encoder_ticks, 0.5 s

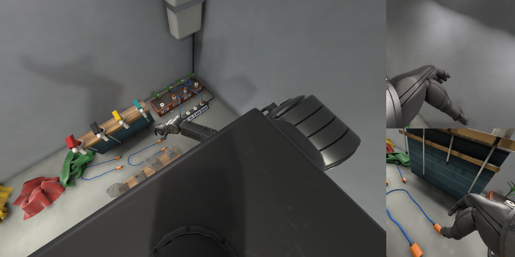R joints 5 12 -33 82 28 -39 15, 442 -15 60, -11 39 -91, 96 27 0, 18, tips 13 18 105, 13 60 106, 5 37 62, -8 34 56, -18 33 50. L joints 47 95 -6 143 61 -67 139, 435 282 710, 77 -56 -31, -60 -80 -3, 81, tips 13 10 103, 18 -89 104, 3 -89 105, -11 -90 102, -24 -88 86. Torso joints 916. Base. Head -34 66. Camera 102 -32 783, 34 -23 -91, -56 -83 0
2110,2185,1672,2976,2368,1609,2215,18,13,18,105,13,60,106,5,37,62,-8,34,56,-18,33,50,2585,3128,1975,3676,2739,1282,3627,81,13,10,103,18,-89,104,3,-89,105,-11,-90,102,-24,-88,86,916,0,0,2048,1661,2796

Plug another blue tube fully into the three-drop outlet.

2114,2184,1665,2967,2370,1618,2219,18,13,17,105,13,60,105,5,37,62,-8,34,56,-18,33,50,2584,3127,1976,3676,2740,1281,3626,81,13,10,103,18,-89,104,3,-89,105,-11,-90,102,-24,-88,86,916,0,0,2048,1661,2796
